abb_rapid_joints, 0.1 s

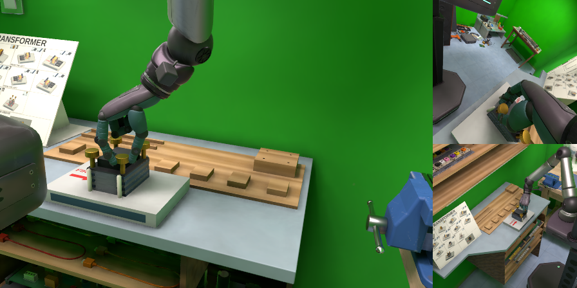R joints 42 50 35 107 6 51 -127, 408 -1 107, -1 0 -100, -35 94 0, 15, tips 12 31 124, 23 61 125, 5 61 126, -10 43 56, -22 42 51. Torso joints 827. Base. Camera -103 -341 361, 89 29 -34, 33 -94 6
MoveAbsJ [42.3,49.7,35.3,107.0,5.5,51.4,-127.2], vmax, fine, tool0;
g_MoveTo 15.4;
Set_thumb [12.4,30.9,123.9];
Set_index [23.3,61.0,125.4];
Set_middle [4.9,61.5,125.7];
Set_ring [-10.0,42.7,55.6];
Set_little [-22.0,41.9,50.8];
Set_torso [827.1];
Set_base [0.0,0.0,0.0];

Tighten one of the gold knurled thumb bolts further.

MoveAbsJ [42.5,49.5,35.3,107.2,5.7,51.2,-127.1], vmax, fine, tool0;
g_MoveTo 2.0;
Set_thumb [14.4,33.8,123.4];
Set_index [22.8,59.6,124.9];
Set_middle [4.8,60.0,125.2];
Set_ring [-10.1,43.0,55.3];
Set_little [-21.6,41.9,50.8];
Set_base [0.1,0.0,0.0];
